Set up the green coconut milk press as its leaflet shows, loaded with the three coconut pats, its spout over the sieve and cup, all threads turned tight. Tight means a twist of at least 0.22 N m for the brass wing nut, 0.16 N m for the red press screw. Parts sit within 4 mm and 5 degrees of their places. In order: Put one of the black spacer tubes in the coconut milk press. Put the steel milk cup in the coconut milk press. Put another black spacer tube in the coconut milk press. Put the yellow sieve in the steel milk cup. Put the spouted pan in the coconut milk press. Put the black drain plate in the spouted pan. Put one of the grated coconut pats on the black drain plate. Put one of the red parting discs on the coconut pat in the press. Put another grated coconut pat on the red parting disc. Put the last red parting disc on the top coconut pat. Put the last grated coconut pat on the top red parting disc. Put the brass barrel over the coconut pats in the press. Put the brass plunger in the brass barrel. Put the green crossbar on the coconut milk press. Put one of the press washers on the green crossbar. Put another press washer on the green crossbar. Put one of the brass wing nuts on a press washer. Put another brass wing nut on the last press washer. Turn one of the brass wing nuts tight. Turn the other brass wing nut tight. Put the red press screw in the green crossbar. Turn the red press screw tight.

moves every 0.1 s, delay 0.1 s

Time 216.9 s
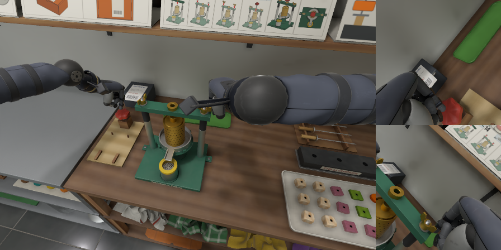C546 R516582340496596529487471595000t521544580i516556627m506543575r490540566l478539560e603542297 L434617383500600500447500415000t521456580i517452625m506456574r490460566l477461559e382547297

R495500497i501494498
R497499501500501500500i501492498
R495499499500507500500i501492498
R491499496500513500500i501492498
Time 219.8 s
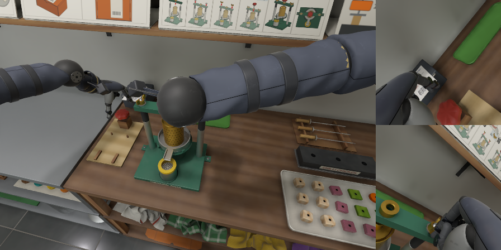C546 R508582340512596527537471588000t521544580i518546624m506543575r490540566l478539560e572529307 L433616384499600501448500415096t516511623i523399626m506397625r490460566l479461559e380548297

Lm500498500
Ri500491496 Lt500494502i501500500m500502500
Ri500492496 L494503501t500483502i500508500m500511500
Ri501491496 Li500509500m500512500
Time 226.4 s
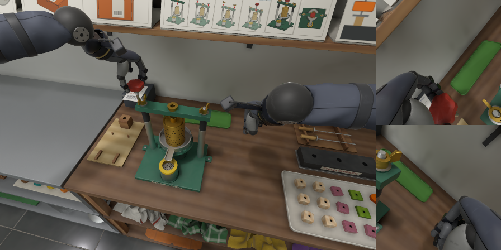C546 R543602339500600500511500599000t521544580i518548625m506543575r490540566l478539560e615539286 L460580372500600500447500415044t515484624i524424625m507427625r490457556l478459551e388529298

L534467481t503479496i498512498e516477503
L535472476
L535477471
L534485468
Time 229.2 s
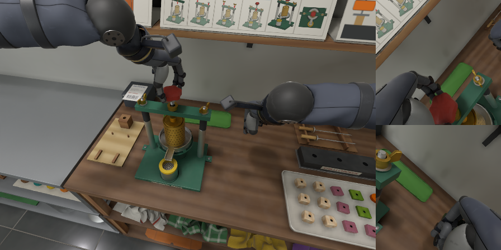C546 R543602339500600500511500599000t521544580i518548625m506543575r490540566l478539560e615539285 L488574349503600499447501415044t515485624i524424625m507427625r490457556l478459551e397519301

Lt500501500i500499500m500499500
Lt500502500i500498500m500498500
Lt500503500i500497500m500497500
Lt500504500i500496500m500496500
Lt500507500i500493500m500490500r500502504l500500503
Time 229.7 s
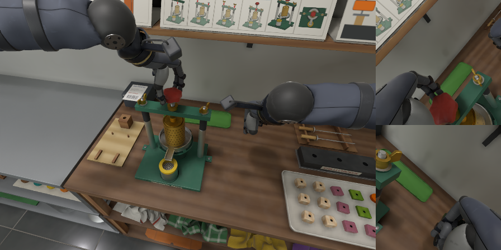C546 R543601339500600500511500599000t521544580i518548625m506543575r490540566l478539560e615539285 L488575349503600499447501415052t515488624i524421626m507423626r490457556l478459551e397519301

Lt500504500r500501503l500501503
Lr500502507l501502506
Lr500501504
Lr500500504l500500503
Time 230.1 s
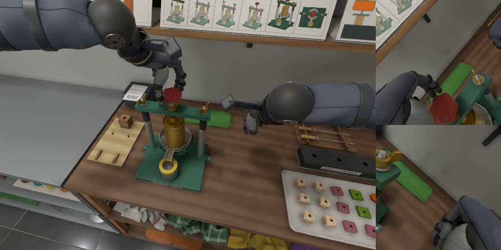C546 R543601339500600500511500599000t521544580i518548625m506543575r490540566l478539560e615539285 L488575349503600499447501415063t515492624i524415626m507414626r490459562l479461557e397519301

Lr500500502l500500502
Lr500500502l500500502
hold
Lr500501501
Lr500501501
hold
Lr500500501
hold
L501500502
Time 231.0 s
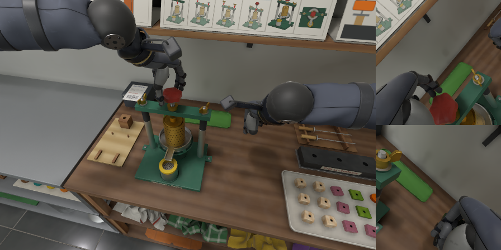C546 R543601339500600500511500599000t521544580i518548625m506543575r490540566l478539560e615539285 L488575349503600499447501415063t515492624i524415626m507414626r490460566l478461559e397519301

L503498514500500502500e509496505
L505497525500500503500e516495509
L506498525t500498500
L507499520t500491501
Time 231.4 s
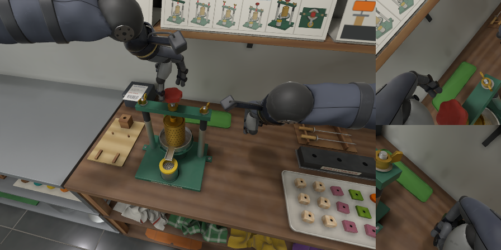C546 R543601340500600500511500599000t521544580i518548625m506543575r490540566l478539560e615539286 L489574357500600499447499415072t511502624i524415626m507414626r490460566l478461559e402518305

L513499516t505487501
L519499510t509486501
L523500500t512487501
L523500490t514493501
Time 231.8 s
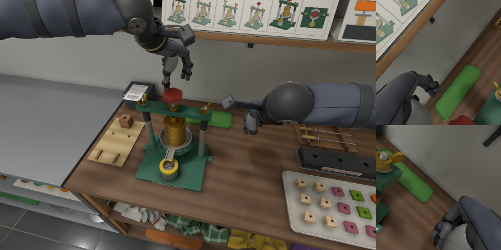C546 R543602339500600500511500599000t521544580i518548625m506543575r490540566l478539560e615539285 L494574361500600500446500416055t507484623i524415626m507414626r490460566l478461559e408519307

L517500481t515501501
L508501477t511508501e503491497
L496502477t506511501
R498500500 L487501481t501512500
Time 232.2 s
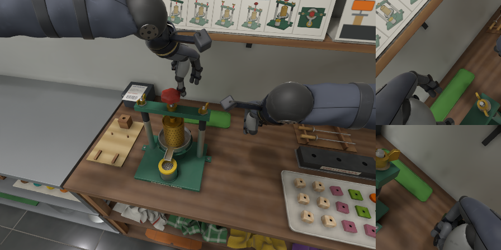C546 R543602339500600500511500599000t521544580i518548625m506543575r490540566l478539560e615539286 L498574354500600500446500416052t524482624i524415626m507414626r490460566l478461559e408516307

L480502489t497513500
L477502497t496511500
L479501507t494508500
L484501515t493503500
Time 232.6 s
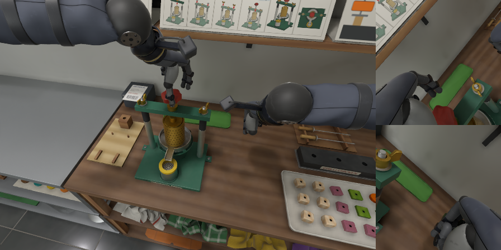C546 R543602340500600500511500599000t521544580i518548625m506543575r490540566l478539560e615539286 L491575352500600500447500415069t526499624i524415626m507414626r490460566l478461559e402518304

L492501521t492498500
L502501522t490493500
L513501520501500500500t490488500e516498509
R502501501 L522501514t497486500
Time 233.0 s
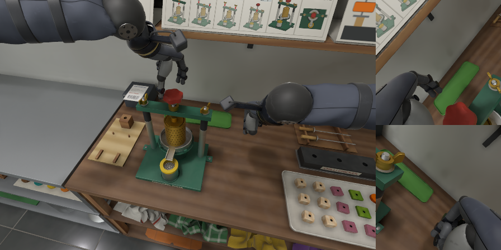C546 R543602340500600500511500599000t521544580i518548625m506543575r490540566l478539560e616539286 L490575360500600500447500416071t507500623i524415626m507414626r490460566l478461559e405519306

L525500502t504488500
L523500491t510490501
L516501482t511497501
L508501476t511505502
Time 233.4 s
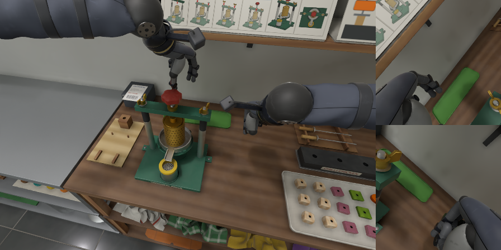C546 R543602339500600500511500599000t521544580i518548625m506543575r490540566l478539560e615539285 L498575359500600500446500416048t508478622i524415626m507414626r490460566l478461559e410518308

L497501476t511512502
L487502479t508518503e486496490
L478502487t502521502
L474503496t496520501
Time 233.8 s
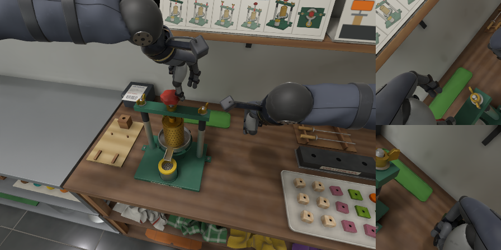C546 R542602340500600500511500599000t521544580i518548625m506543575r490540566l478539560e614539286 L495575351500600500447500415058t526488625i524415626m507414626r490460566l478461559e405516305

R498500501 L477503508t495514499
L484502516t494506499
L494501520t493499500
R502500500 L503501520t491494500
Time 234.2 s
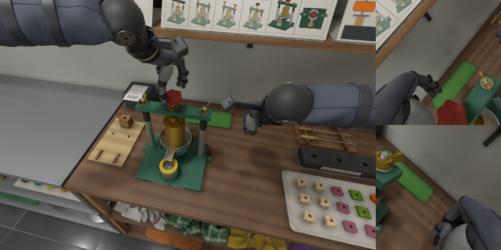C546 R543602339500600500511500599000t521544580i518548625m506543575r490540566l478539560e615539286 L489576356500600500447500415076t519505624i524415626m507414626r490460566l478461559e401519304

L512500518t493490500
L520501513t499487501e519496510
L524501502t505488501e520493508
L524500491t511490501
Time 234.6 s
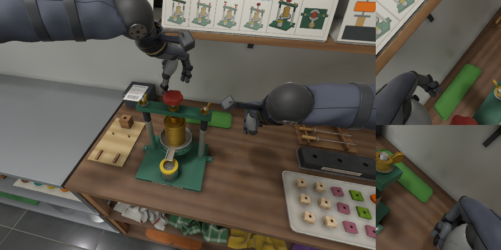C546 R543602339500600500511500599000t521544580i518548625m506543575r490540566l478539560e615539285 L494576361500600500446500416063t501493623i524415626m507414626r490460566l478461559e408519307

L519500481t513495501
L510501475t516504502
L498502475t513512502
L487502479t509518502
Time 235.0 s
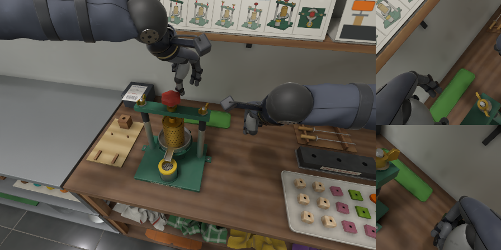C546 R543602339500600500511500599000t521544580i518548625m506543575r490540566l478539560e614539285 L498576354500600500446500416048t520478623i524415626m507414626r490460566l478461559e408517307

R497499500 L478503488t502519501
R497500501 L475503497t497515500e480503489
L478502507t497510500
L484501515t495504500
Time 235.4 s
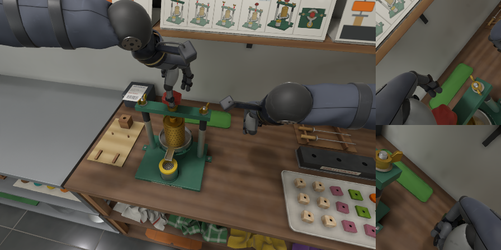C546 R543602340500600500511500599000t521544580i518548625m506543575r490540566l478539560e615539286 L490576352500600500447500415071t525500624i524415626m507414626r490460566l478461559e402518304

R501500500 L493501520t494499500
L503501521t492494501
L513500519t492489501
L521501513t496486500
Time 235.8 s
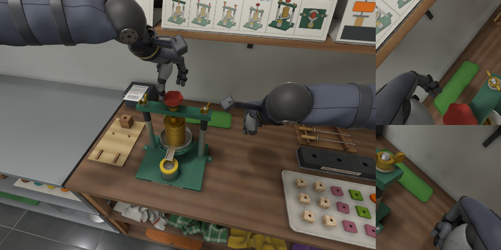C546 R543602339500600500511500599000t521544580i518548625m506543575r490540566l478539560e616539286 L490577360500600500447500416075t509504623i524415626m507414626r490460566l478461559e405520306

R503501501 L525501503t503484501
L525500492t511486501e517492505
L519500481t513492501
L510501475t513501501
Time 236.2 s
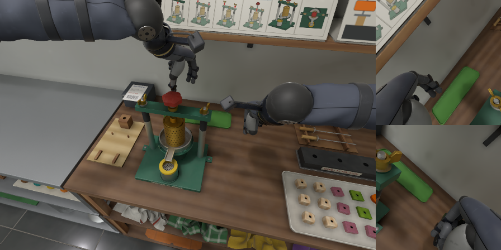C546 R543602339500600500511500599000t521544580i518548625m506543575r490540566l478539560e615539285 L498576359500600500446500416048t508478622i524415626m507414626r490460566l478461559e410517308

L497502476t512510502
L487502479t509516502
R497499499 L480501483t509525503
L477501485t505535504
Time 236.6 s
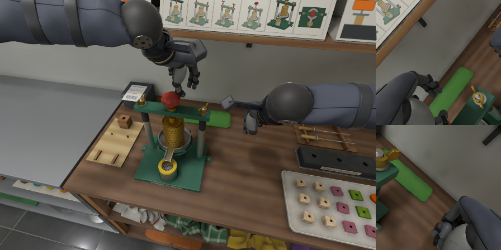C547 R542602339500600500511500599000t521544580i518548625m506543575r490540566l478539560e614539284 L495576352501600501447501415031t522461619i524415626m507414626r490460566l478461559e405517304

L476501485t499544504
L477501484t495553504e484500489
L481500484t491562503
Lt485562502
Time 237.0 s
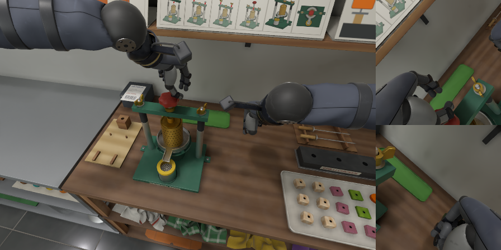C546 R542602339499600500511500599000t521544580i518548625m506543575r490540566l478539560e613539285 L490576349500600500447500415054t535484624i524415626m507414626r490460566l478461559e399517302

Lt479540494
L500502502t490494501
R504502502 L506501502t495479504
R504500499 Lt499477504
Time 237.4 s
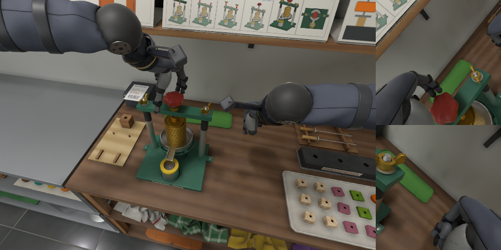C546 R543602339500600500511500599000t521544580i518548625m506543575r490540566l478539560e615539285 L489577349500600500447500415078t514507623i524415626m507414626r490460566l478461559e399517301

R501499498 L501499498t501485501
hold
R498500501 L498500501t500499500i500502500m500503500
L500501501t500496500i500505500m500505500
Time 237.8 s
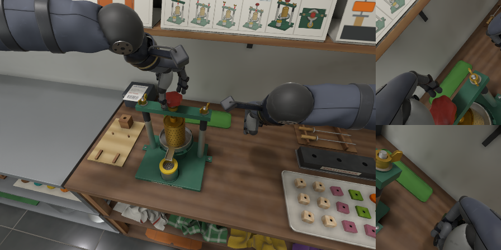C546 R543602339500600500511500599000t521544580i518548625m506543575r490540566l478539560e615539286 L489577349500600500447500415063t515493624i524415626m507415626r490460566l478461559e400517302

L501502500t500495500m500505500
Li500505500m500505500
R500500499 Lt500495500i500505500m500505500
Lt500496500i500505500m500506500
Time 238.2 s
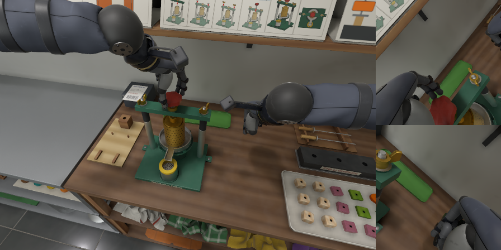C546 R543602339500600500511500599000t521544580i518548625m506543575r490540566l478539560e615539286 L489577349500600500447500415052t515488624i524422626m507422626r490460566l478461559e400518302

Lt500501500i500506500m500506500
Lt500501500i500506500m500506500
Li500506500m500501500
Lt500495500i500502500m500502499
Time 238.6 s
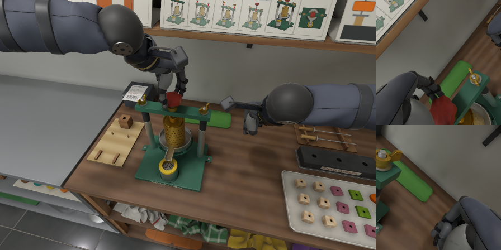C546 R543602339500600500511500599000t521544580i518548625m506543575r490540566l478539560e615539285 L489577349500600500447500415048t515489624i524428626m507426626r490460566l478461559e400518302

Lt501485499i499504499m499506498r500500498l501500498
Lt501477497i499509498m499510497r500500497
Lt502475496i498511497m499512496l501500497
Lt502475495i498513497m500514496r500500497
Lr500500497l500500498
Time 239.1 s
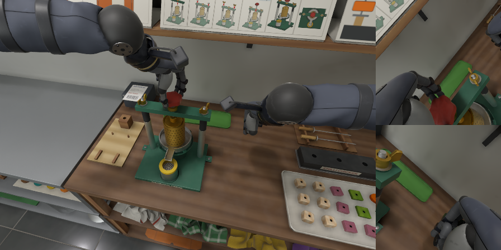C546 R543602339500600500511500599000t521544580i518548625m506543575r490540566l478539560e615539286 L489577349500600500447500415044t515486625i524428625m506427625r490460563l479461556e400518302

Li499513497r500500497l500500498
L499500500500506500500r500500497l500500498
L499500500500514500500
L500500500500518500500t500475495r500499497l500499498
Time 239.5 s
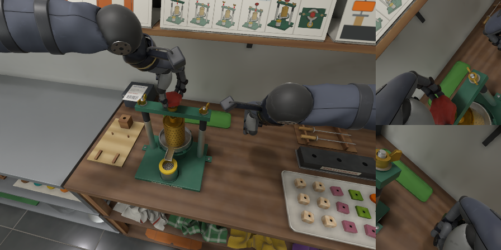C546 R543602339500600500511500599000t521544580i518548625m506543575r490540566l478539560e615539286 L489577349500600500439500421043t518486625i524428625m506427625r490460559l479460554e398520302

L500500499500518500500
L501500499500515500500t494475495m500511496l500499498
L501500499500510500500t491476495r499499499
L500500500500499500500
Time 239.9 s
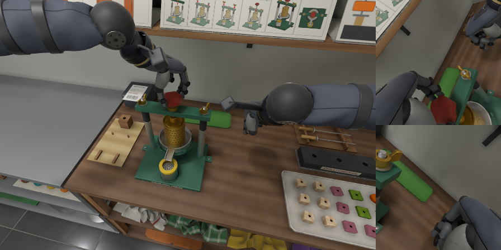C546 R543602339500600500511500599000t521544580i518548625m506543575r490540566l478539560e615539286 L489577349500600500424500435042t522486624i524428625m505429625r490459557l478459552e396523303

Lt489476495m501511497r500499499l500499499
hold
Lt489476495r500499499
hold
Lt495481497i499510498m501509497
Lt496493499i500504499m500504499
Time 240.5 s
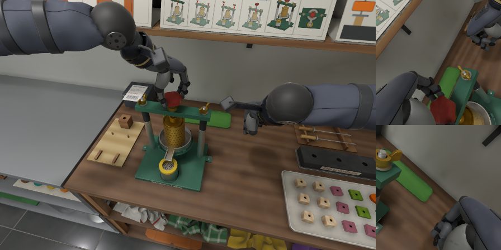C546 R543602339500600500511500599000t521544580i518548625m506543575r490540566l478539560e615539286 L489577349500600500427500432044t521487624i524428625m506428625r490458556l478458551e397523303

L499499500t500501500i500499500m500499500
L499499500t499502500i500498500m500498500
Lt499503500i500497500m500497500
Lt499503500i500496500m500496500
L500500500500500500500t497508500i500488500m500488500r500501502l500501501
Lt496505500r500502506l501502505
